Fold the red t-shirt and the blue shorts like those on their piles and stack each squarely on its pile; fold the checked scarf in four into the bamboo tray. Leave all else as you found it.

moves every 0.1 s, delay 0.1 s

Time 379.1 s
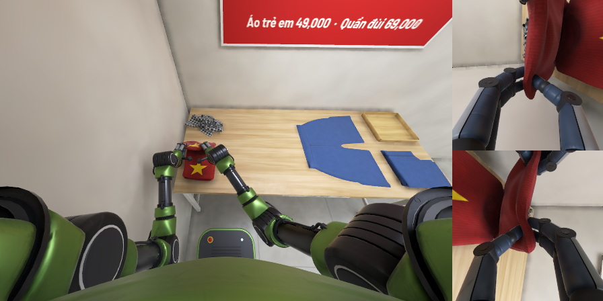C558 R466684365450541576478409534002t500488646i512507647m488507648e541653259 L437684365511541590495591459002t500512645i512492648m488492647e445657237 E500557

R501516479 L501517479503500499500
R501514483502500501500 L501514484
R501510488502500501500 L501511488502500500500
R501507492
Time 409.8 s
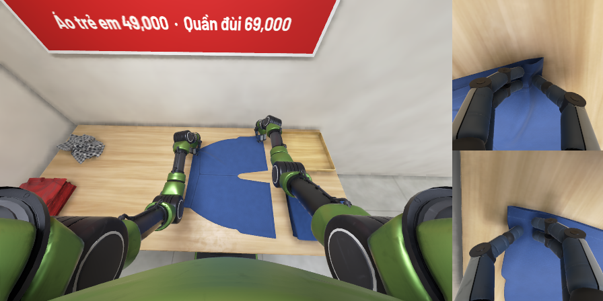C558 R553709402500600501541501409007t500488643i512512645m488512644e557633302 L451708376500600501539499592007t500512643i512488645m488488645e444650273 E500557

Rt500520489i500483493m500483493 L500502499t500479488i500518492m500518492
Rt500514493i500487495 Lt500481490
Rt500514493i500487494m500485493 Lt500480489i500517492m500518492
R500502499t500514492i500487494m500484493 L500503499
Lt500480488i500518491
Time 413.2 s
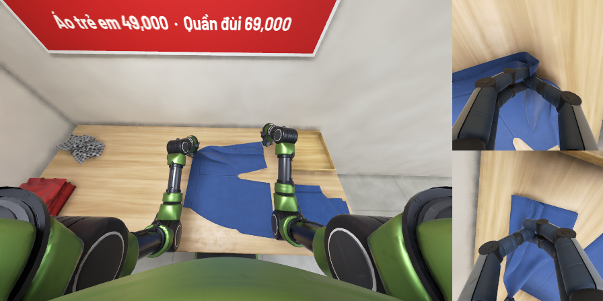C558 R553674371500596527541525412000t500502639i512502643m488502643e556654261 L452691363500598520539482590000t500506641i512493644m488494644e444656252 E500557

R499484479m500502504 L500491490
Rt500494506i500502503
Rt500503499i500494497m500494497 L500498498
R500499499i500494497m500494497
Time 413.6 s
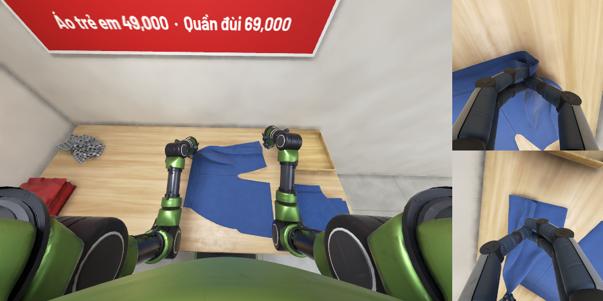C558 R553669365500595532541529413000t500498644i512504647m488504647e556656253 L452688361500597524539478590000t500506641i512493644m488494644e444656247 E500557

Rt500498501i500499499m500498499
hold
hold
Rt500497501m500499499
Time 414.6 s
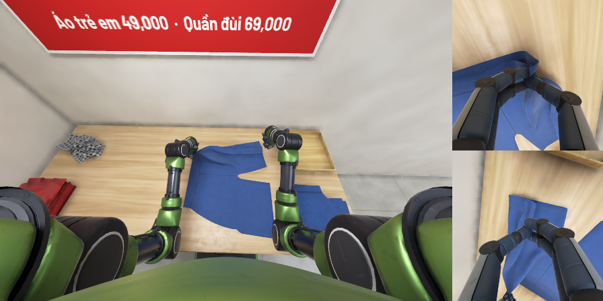C558 R553669365500595532541529413000t500498643i512503646m488504646e556656253 L452688360500597523539478590000t500506641i512493644m488494644e444656247 E500557

R496511517496500500500t500477502i500521501m500520501
R495515523494500500500t500476502i500523501m500522501
R494521529492500500500i500516500
R494525532490500500500t500493500m500508500
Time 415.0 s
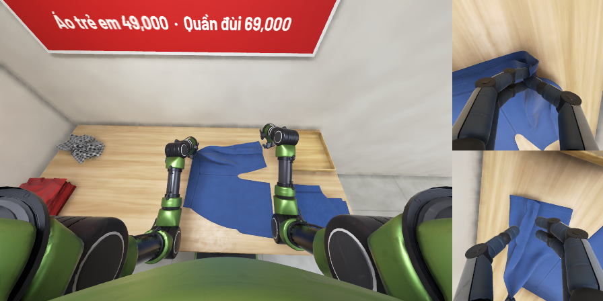C558 R551672370500596527541524412029t500476645i512522647m488522647e556655258 L452688360500597523539478590000t500506641i512493644m488494644e444656247 E500557

R494529533489500500500
R494531532489499500500
R494533530490498500500i500499500
R494534528490496500500i500499500m500500499
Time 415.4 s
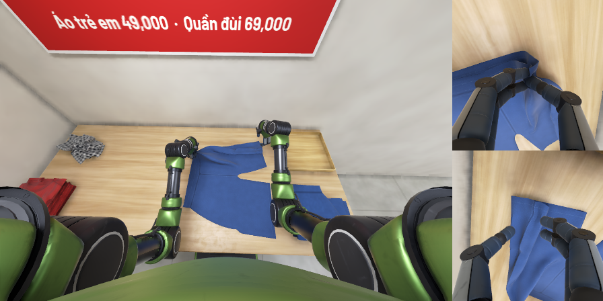C558 R549682380500599515541513410038t500472645i512527647m488527647e555651271 L452688360500597523539478590000t500506641i512493644m488494644e444656247 E500557

R495533524490496500500t500501500m500499499
R496531521491496500500
R497526515493496500500
R498520510495497500500
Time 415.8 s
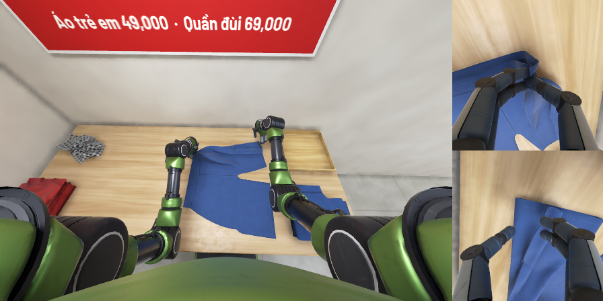C558 R548693388500600503545503411037t500472645i512526647m488526646e555646283 L452688360500597523539478590000t500506641i512493644m488494644e444656246 E500557

R499512505
hold
hold
hold
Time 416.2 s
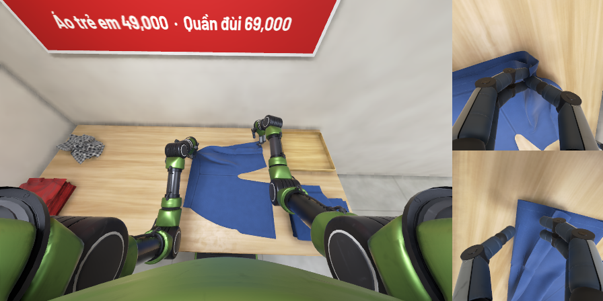C558 R547697390500600500547500412036t500473645i512526647m488526646e555643288 L452688360500597523539478590000t500506641i512493644m488494644e444656246 E500557

R500499500
hold
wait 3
R499499496500501500500t500492500i500508499m500508500
R499500493500503500500
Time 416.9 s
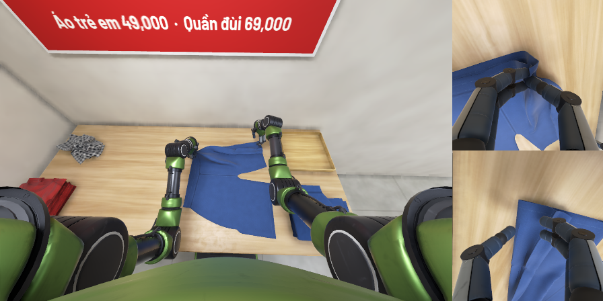C558 R547697390500600500547500412037t500473645i512526647m488526646e555643288 L452688360500597523539478590000t500506641i512493644m488494644e444656246 E500557

R498501488500505500500i500507500
R497502484500507500500
R496504482500508500500
R496506482500510500500
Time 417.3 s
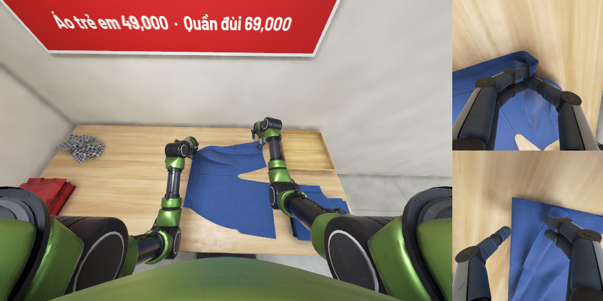C558 R547698387500600500542500409052t500465645i512534647m488534646e555645285 L452688360500597523539478590000t500506641i512493644m488494644e444656246 E500557

R497509484500510500500
R498511487500510500500
R499515490500507499500
R500519493
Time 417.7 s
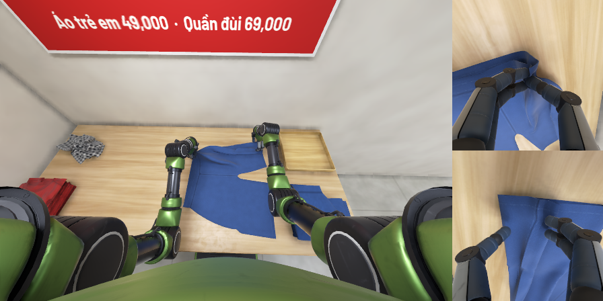C558 R546701382500600500532500405052t500465645i512534647m488534646e554647280 L452688360500597523539478590000t500506641i512493644m488494644e444656247 E500557

R500519495
R500516497
R500510498
hold
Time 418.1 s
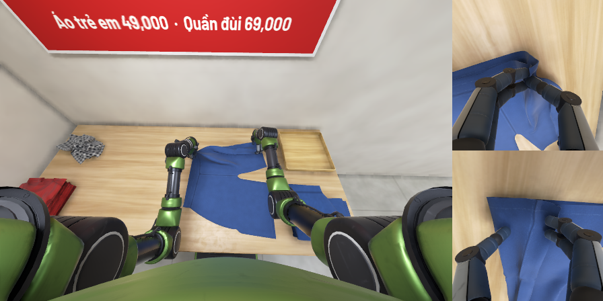C558 R546707381501600500530500405052t500465645i512534647m488534646e554648278 L452688360500597523539478590000t500506641i512493644m488494644e444656247 E500557

hold
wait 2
R500500499t500505500i500496500m500496500
R500501500t500518496i500486497m500486498
Rt500530490i500476494m500477494
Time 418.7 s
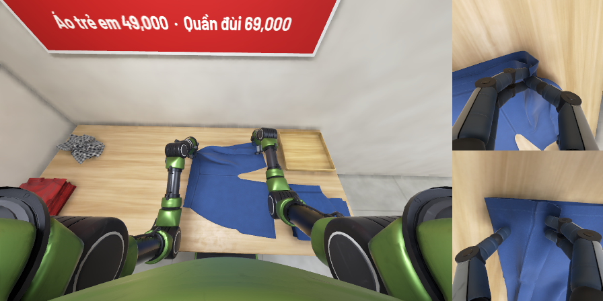C558 R546708381501600500530500405051t500466645i512534647m488534646e554648278 L452688360500597523539478590000t500506641i512493644m488494644e444656247 E500557

Rt500532487i500473492m500473492
R500499499t500522491i500480494m500480494
Rt500508499i500490498m500490498
Rt500499504i500497501m500498502
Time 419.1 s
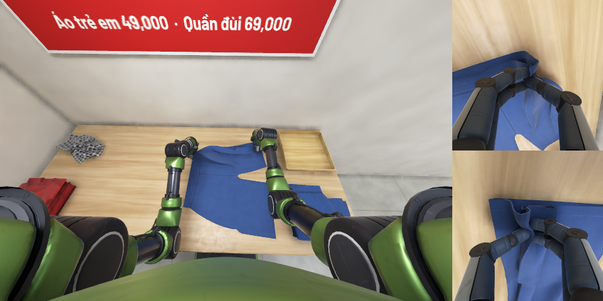C558 R546708381501600500530500405000t500495635i512510641m488510640e554648278 L452688360500597523539478590000t500506641i512493644m488494644e444656247 E500557

Rt500495505i500500502m500501502
Rt500495505i500500502m500501502
Rt500495504i500502502m500502502
Rt500503500i500497500m500497500
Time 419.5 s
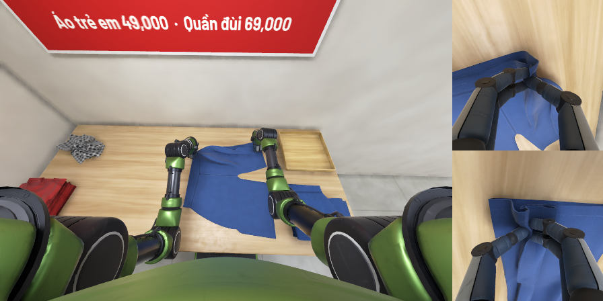C558 R546708381501600500530500405002t500491641i512510643m488510643e554648278 L452688360500597523539478590000t500506641i512493644m488494644e444656247 E500557

Rt500509497i500493498m500493498
Rt500517491i500486494m500486494
Rt500521488i500482492m500482492
Rt500521487i500481491m500482492
